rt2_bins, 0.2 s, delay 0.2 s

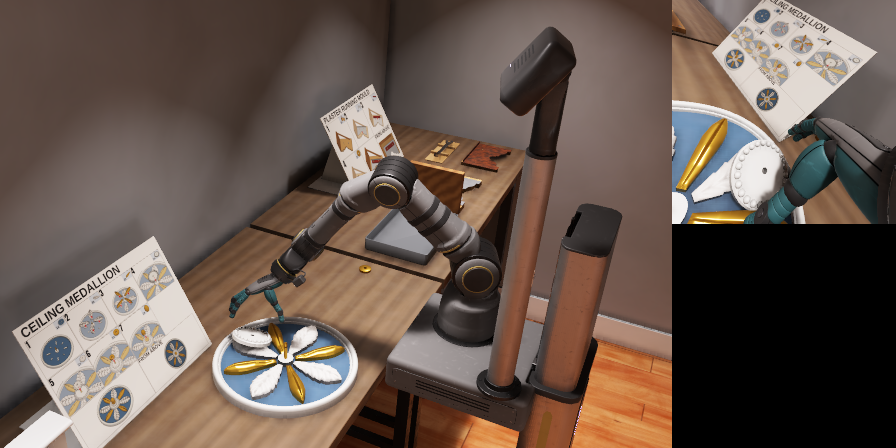R 529 134 88, -6 25 -97, 91 41 5, 81, tips 12 -19 99, 18 98 99, 4 98 100. Base. Camera -255 1358 1146, 38 -79 -48, -89 -45 4

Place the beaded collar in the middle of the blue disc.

0 128 128 124 134 128 105 0 128 128 128 128 128 128 128 128 128 128 128 128
